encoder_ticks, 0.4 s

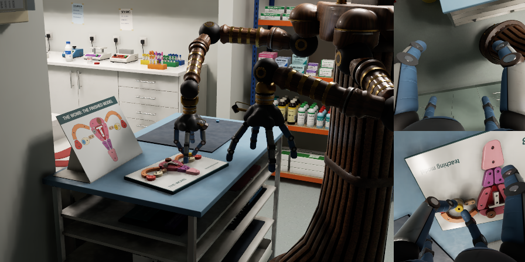R joints 33 97 -119 106 88 -60 88, 632 -125 64, 0 0 -100, 96 -27 0, 18, tips 0 -20 178, 126 0 172, 0 18 178, -135 0 167. L joints 86 77 -84 130 84 -103 132, 479 432 234, 0 0 -100, -2 -100 0, 195, tips 0 110 179, 110 0 179, 0 -110 179, -110 0 179. Torso joints 405. Base. Camera 964 1904 774, -17 -94 -29, -98 17 1
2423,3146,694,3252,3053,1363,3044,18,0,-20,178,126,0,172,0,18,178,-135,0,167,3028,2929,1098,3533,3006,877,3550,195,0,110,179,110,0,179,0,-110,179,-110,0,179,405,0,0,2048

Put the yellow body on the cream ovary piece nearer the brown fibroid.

2424,3146,694,3251,3053,1363,3042,4,0,-17,177,126,0,172,0,14,176,-135,0,167,3028,2929,1098,3533,3006,877,3550,195,0,110,179,110,0,179,0,-110,179,-110,0,179,405,0,0,2048
